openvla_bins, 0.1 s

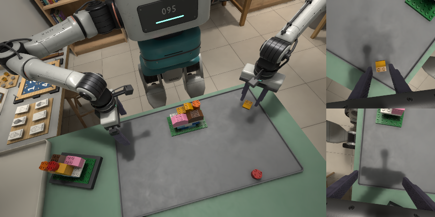R -154 74 680, 15 52 84, 22 82 -54, 128. L 366 -36 717, 15 52 84, -81 -43 41, 47. Base. Camera 1470, -15 -52 -84

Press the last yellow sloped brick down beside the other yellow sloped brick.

128 128 128 128 128 128 255 128 128 128 128 128 128 94 128 128 128
